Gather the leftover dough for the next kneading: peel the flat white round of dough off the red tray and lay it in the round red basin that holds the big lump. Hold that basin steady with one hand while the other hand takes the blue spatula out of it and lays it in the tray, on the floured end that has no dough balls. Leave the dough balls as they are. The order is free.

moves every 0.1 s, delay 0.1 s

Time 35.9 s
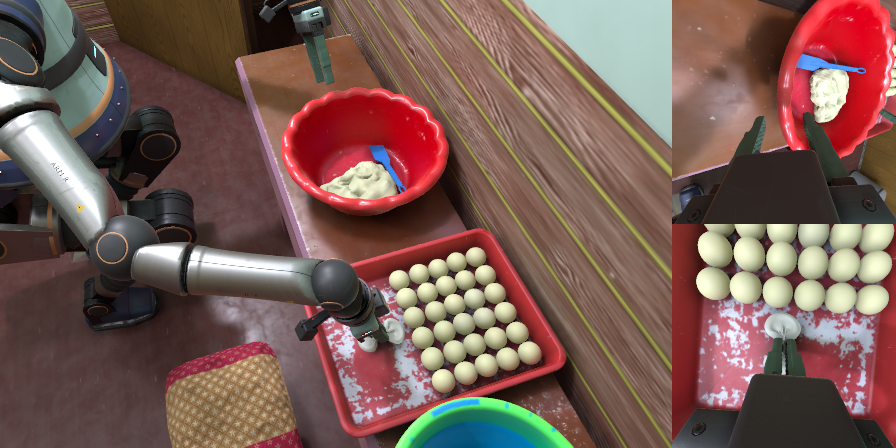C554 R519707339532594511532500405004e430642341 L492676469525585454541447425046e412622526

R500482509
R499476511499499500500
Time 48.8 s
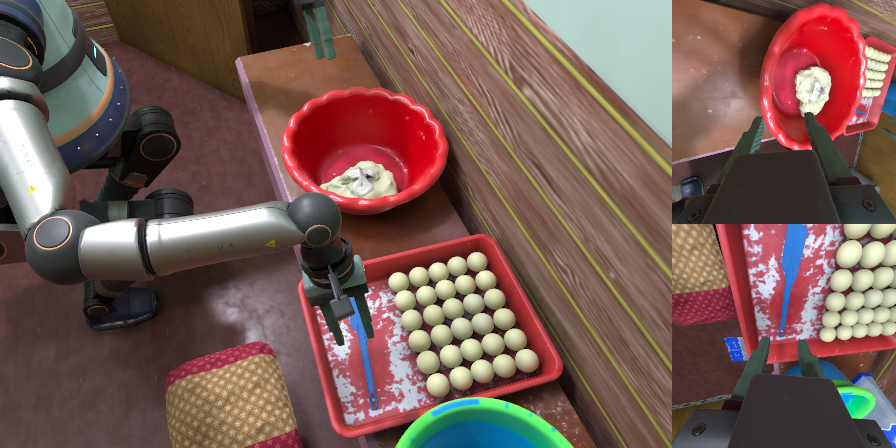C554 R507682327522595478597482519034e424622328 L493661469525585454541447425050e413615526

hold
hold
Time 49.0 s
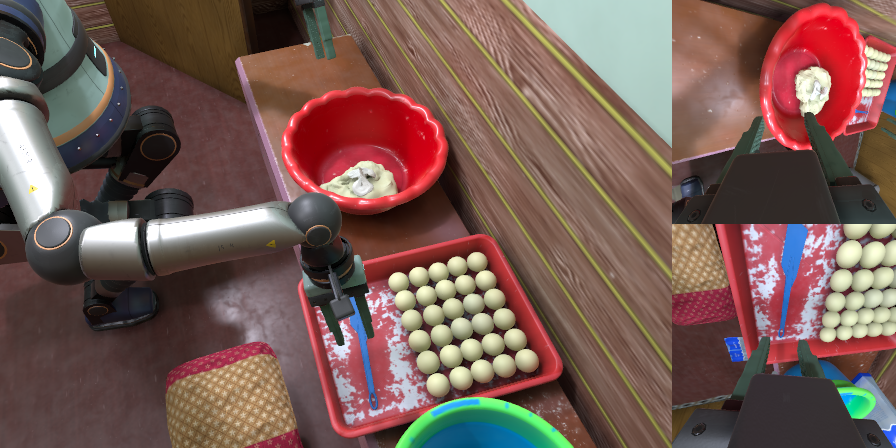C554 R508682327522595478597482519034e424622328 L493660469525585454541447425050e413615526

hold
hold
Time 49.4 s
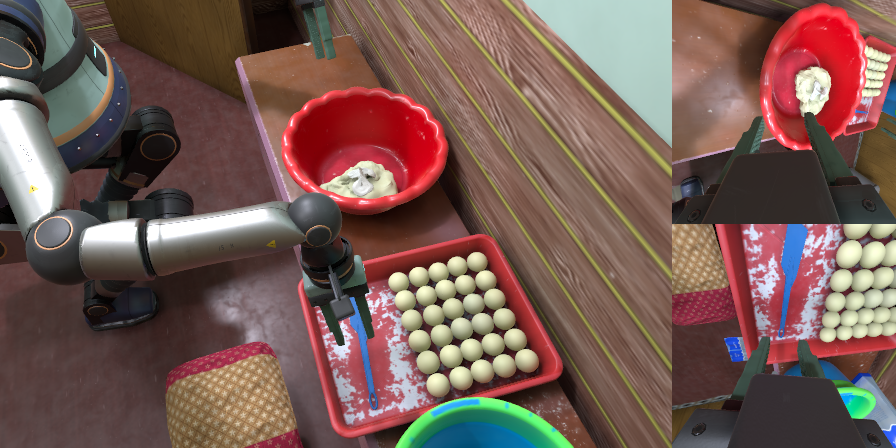C554 R508682327522595478597482519034e424622328 L493660469525585454541447425050e413615526

done
